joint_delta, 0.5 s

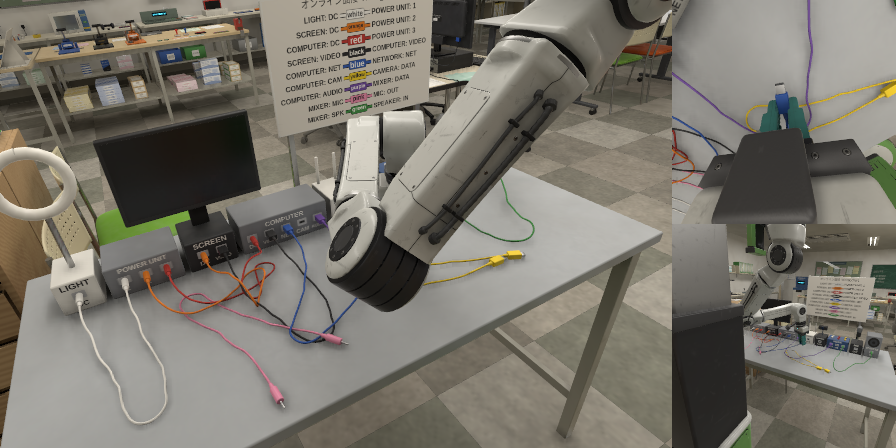R joints -90 45 109 121 -42 -87 -2, 654 6 887, 18 -12 -98, -54 -84 0, 16. Torso joints 551. Base. Camera 38 461 1371, 76 -37 -53, -48 -88 -7

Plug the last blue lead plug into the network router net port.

R702420244317584455337484 B500500500
